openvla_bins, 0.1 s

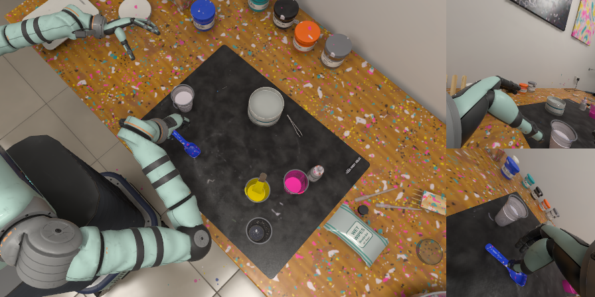R -135 -47 1044, 7 35 93, 70 -68 21, 26, tips 12 20 104, 18 59 106, 3 59 105. L -222 -293 1009, 69 67 26, -71 70 7, 81, tips 13 10 103, 18 -89 104, 3 -89 105. Camera 1808, -1 -30 -95

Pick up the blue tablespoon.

128 130 133 128 128 128 83 128 128 128 128 128 128 128 128 128 128 128 128 128 128 128 255 128 128 128 128 128 128 128 128 128
